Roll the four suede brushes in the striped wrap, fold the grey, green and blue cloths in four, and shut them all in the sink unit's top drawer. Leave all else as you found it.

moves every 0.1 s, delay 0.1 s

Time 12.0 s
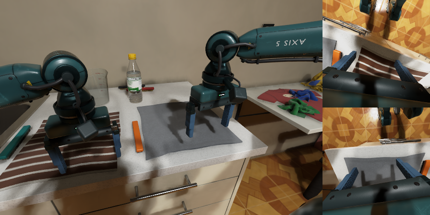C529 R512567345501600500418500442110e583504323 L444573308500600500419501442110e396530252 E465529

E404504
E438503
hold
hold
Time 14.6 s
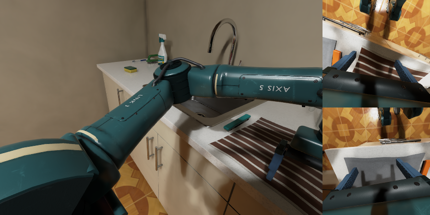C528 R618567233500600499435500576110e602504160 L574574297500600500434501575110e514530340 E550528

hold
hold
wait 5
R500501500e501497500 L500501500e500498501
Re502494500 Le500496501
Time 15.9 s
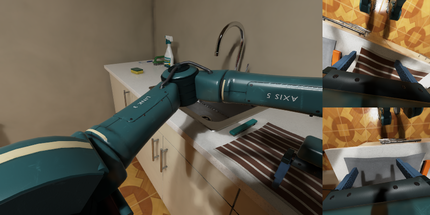C528 R618572232500600499435500576110e603505160 L575579297500600500435500576110e514532340 E550528

Re504488501 Le500492502
Re504488502 Le500492502
Re504487502 Le500491501
Re504486503 Le500491501
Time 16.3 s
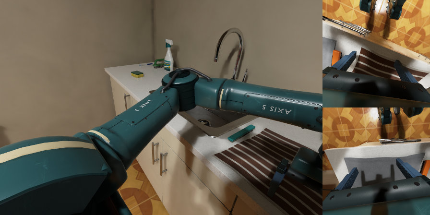C528 R618580232500600499435500576110e605507161 L575586297500600500435500576110e514536341 E550528

Re505485503 Le500491501
R500501500e505484504 Le500490501
Re505484504 Le500489501
Re505485505 Le500490501
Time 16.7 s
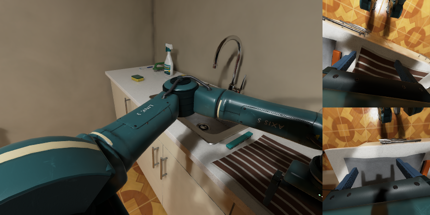C528 R617590232500600499435500576110e607510162 L575596297500600500435500576110e515541341 E550528

R501500500e505485505 Le500490500
Re505485505 Le500490500
Re505485506 Le500490500
Re505485506 Le500490500
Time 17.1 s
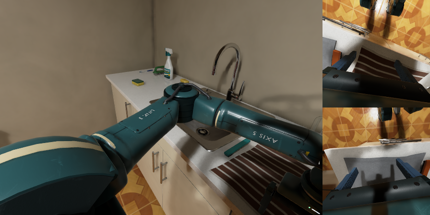C528 R618598232500600499435500576110e609511165 L575604297500600500435500576110e515545341 E550528

Re505486506 Le500490500
Re505486506 Le500490499
Re505486507 L500499500e500491499
R500499500e505486507 Le500491499
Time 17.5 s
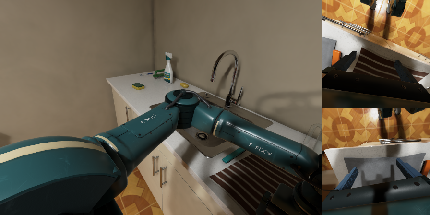C528 R618607232500600499435500576110e612513168 L575613297500600500435500576110e515549341 E550528

Re505487507 Le500490499
Re505489506 Le500492499
Re504492505 Le500494499
hold
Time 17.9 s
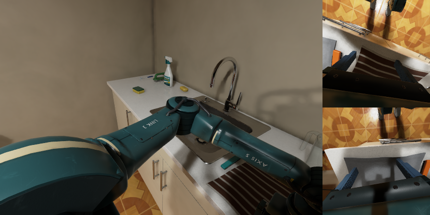C528 R618615232500600499435500576110e614517171 L575622297500600500435500576110e515554341 E550528

R500499500e501495503 L500499500e500496500
Re501495503 Le500495500
hold
hold
